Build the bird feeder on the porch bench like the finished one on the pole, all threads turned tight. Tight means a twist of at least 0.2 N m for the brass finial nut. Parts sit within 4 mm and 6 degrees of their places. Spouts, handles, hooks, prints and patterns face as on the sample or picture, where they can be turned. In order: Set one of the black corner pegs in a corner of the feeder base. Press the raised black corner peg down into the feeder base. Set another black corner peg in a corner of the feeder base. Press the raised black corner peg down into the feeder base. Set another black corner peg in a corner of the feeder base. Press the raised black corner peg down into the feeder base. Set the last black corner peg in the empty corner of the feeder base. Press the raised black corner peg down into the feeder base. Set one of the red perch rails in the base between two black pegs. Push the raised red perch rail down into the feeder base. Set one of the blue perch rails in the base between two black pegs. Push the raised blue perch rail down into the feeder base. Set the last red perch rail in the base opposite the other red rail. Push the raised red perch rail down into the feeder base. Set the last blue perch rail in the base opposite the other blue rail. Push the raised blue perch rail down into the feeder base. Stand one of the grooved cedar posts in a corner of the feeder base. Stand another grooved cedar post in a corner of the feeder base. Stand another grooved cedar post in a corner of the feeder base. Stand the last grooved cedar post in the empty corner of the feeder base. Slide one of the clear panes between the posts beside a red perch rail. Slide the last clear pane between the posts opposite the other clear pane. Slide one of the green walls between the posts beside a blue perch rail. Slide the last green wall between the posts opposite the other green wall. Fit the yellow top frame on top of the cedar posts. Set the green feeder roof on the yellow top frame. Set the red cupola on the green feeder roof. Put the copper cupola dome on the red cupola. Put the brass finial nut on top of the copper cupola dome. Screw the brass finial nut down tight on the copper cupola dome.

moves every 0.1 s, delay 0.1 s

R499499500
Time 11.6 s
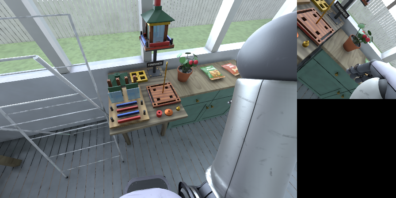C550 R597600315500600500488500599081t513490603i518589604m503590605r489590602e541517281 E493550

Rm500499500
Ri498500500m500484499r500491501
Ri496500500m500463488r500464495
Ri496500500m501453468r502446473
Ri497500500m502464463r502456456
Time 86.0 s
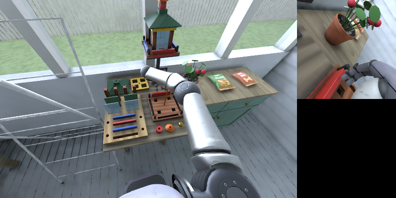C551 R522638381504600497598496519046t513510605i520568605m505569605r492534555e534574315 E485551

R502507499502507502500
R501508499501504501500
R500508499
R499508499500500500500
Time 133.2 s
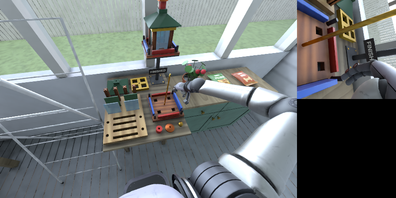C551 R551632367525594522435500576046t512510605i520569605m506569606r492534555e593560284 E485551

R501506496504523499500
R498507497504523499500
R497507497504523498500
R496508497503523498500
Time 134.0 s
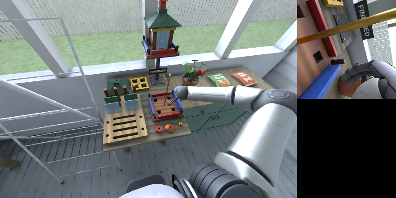C551 R551637365538592512483495598046t512510605i520569605m506569606r492534555e587560292 E485551

R497509498501507499500
R498509499
R499509499500501500500
R500508500
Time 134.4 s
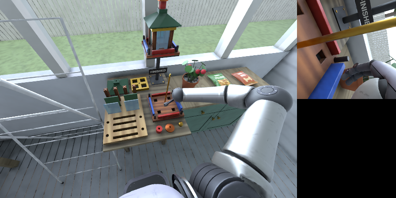C551 R550641365540591509491494599046t512510605i520569605m506569606r492534555e583560296 E485551

R500509499499500500500
R500511499
R500512499t503500500
R500513499t504499500
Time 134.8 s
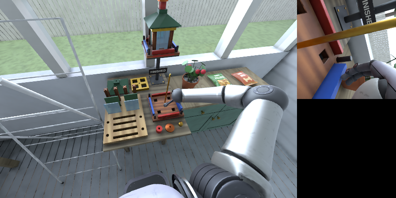C551 R550643366540591509492494599046t510510604i520569605m506569606r492534555e582561297 E485551

R501515499t505499500
R501515499498500499500t506500500
R501515499
R502515499t507500501
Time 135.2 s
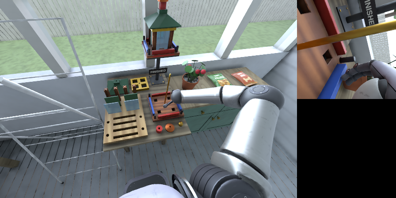C551 R549645366540591509491494599047t510509604i519568605m506569606r492534555e581562299 E485551

hold
Rt508501501i502500501
Rt509501501
Rt510501501
R504514499i503501501
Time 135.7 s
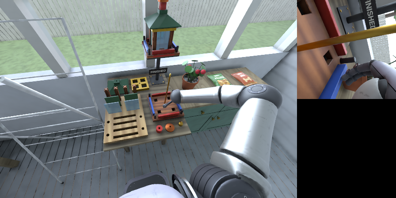C551 R549645367540591510491494599047t509509604i519568605m506569606r492534555e581562300 E485551

R503511499t511501501
R502507499499500500500t511501500
R500504499
R499499499500501500500t511501500i502501500
R498492499
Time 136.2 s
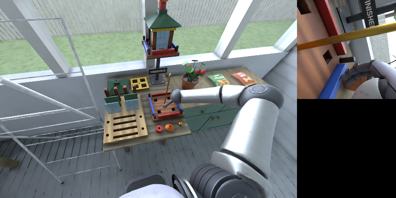C551 R549644366540591510491494599046t512510605i520568606m506569606r492534555e581562299 E485551

R498482500500500501500
R498469500500499503500t500501500i499500500
R499458500499499505500t494500500i498500500e517491482
R498448501498499508500t492499500e519490478
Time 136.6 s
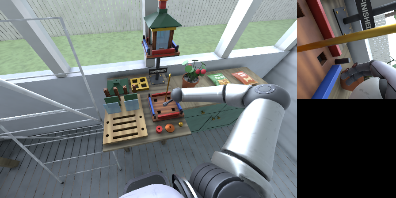C551 R549639365539592509491494599046t521511605i522569606m506569606r492534555e583559296 E485551

R496441504498498511500e518492478
R492437509497497513500e512490483
R487438513497497514500t499504500i500496500m500495500
R478446520497497514500i500495500m500494500
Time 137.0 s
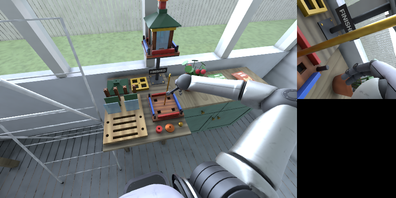C551 R547620367527596507490495599047t513510605i520569606m506569606r492534555e589556289 E485551

R468456526497497514500t500505500i500495500m500494500
R457471529497497514500t500504500i500495500
R448485528497497514500t500504499i500497499m500497499
R442495522497498514500t500502500i500498500m500499500
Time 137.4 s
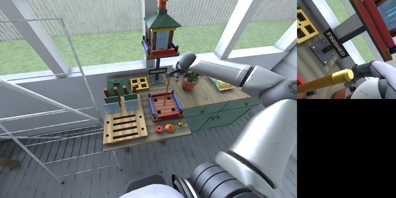C551 R537604375510599504487497599036t513515605i520564606m506563606r492534555e583550292 E485551

R439501515497498515500e467501525
R438503507497498515500e471505521
R437506502497497515500e473506518
R437508497498497514500e473506517
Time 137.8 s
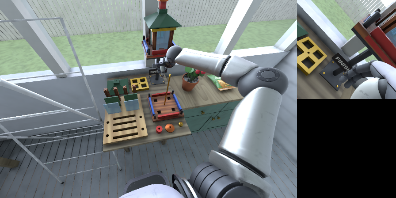C551 R515603381492600499484499599033t513517605i520562606m506562606r492534555e571549301 E485551

R437511494498497513500e473507516
R440517492498498510500
R443522492
R451525492
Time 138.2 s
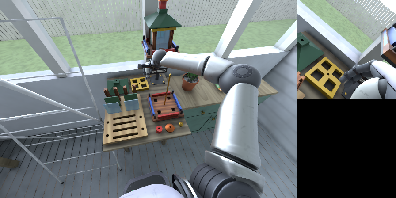C551 R493607380477597496481500598033t513517605i520562606m506562606r492534555e561551307 E485551

R461525493500500501500
R474521495
R486516497
R494509498
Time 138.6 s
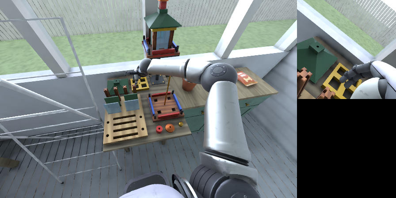C551 R478616378475597495481500598033t513517605i520562606m506562606r492534555e550553311 E485551

hold
hold
hold
R499506499e500506502
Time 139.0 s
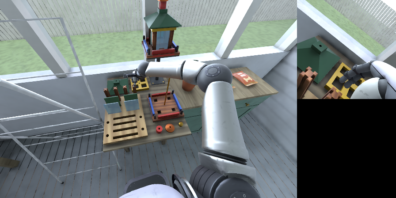C551 R476618378474597495481500598033t513517605i520562606m506562606r492534555e548553311 E485551

R499513499
R499518499
R499518499
R499512499
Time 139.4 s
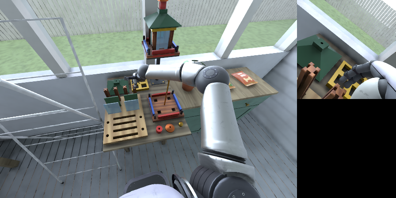C551 R476623377475597495481500598033t513517605i520562606m506562606r492534555e548556312 E485551

hold
hold
Rt500505500i500495500m500495500
Ri500494500m500494500
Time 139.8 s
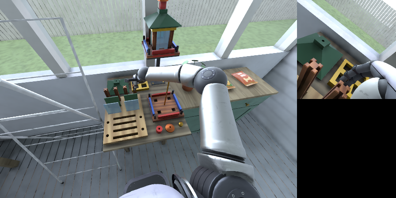C551 R476625378475597495481500598032t513517605i520562606m506562606r492534555e547557312 E485551

Rt500505500i500493500m500494500
Rt500505500i500493500m500494500
Rt500505500i500493500m500494500
Rt499500500m500494500
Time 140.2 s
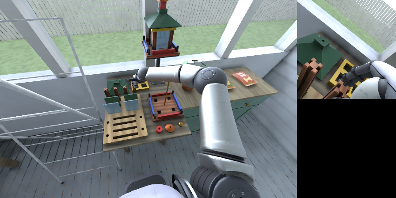C551 R476626378475597495481500598019t513522605i520554606m506554606r492534555e547557312 E485551

Rt500506498i499496498m499497498
Rt501517495i499493497m499494497r500500498
Rt503527490i498490496m499491495
Rt503527490i498488496m500489495r500500497
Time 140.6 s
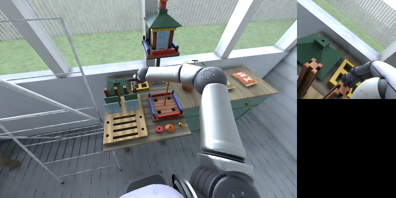C551 R476626378475597495481500598017t513523605i520552605m505552605r492534555e547557312 E485551

R499498498t503526490i498487495m500488494
R499492498i498486495r500500498
R499483499r500500498
R501470499r500500498
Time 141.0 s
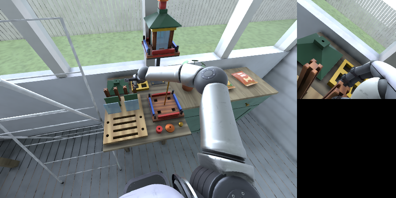C551 R476624377475597495481500598015t513524604i520551605m507552605r492534552e547557312 E485551

R505459500
R516452502r500500498e519485491
R529450504e527488489
R544456505e536492486
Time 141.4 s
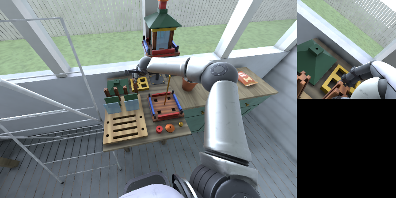C551 R480610378475597495481500598015t513524604i520551605m507552605r492534550e551551310 E485551

R554464503r500501498e541495484
R560474500
R562480496
R564485493
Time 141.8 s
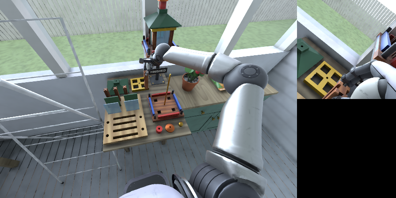C551 R499598380474597495481500598015t513524604i520551605m507552605r492535548e564549305 E485551

R564488490r500501499
R564493488e543515472
R563497487
R558507488
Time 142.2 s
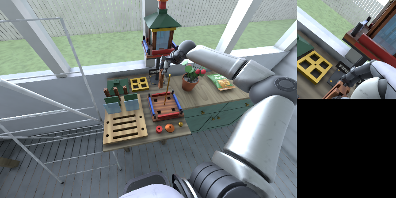C551 R522595377474597495481500598015t513524604i520551605m507552605r492536547e580552296 E485551

R550517490
R534533494
R518544498
R503548502
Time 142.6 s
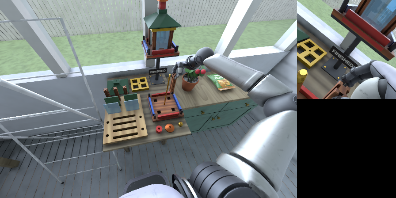C551 R538602374474597495481500598015t513524604i520551605m507552605r492536547e590559288 E485551

R494544504
R492533503t504526490
R494523501
R497511500
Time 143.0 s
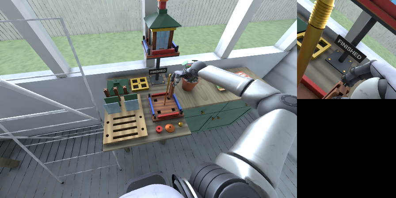C551 R538617375475597495481500598015t513524604i520551605m507552605r492536547e590562289 E485551

hold
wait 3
R499499499
R499500500
R499502501500502501500
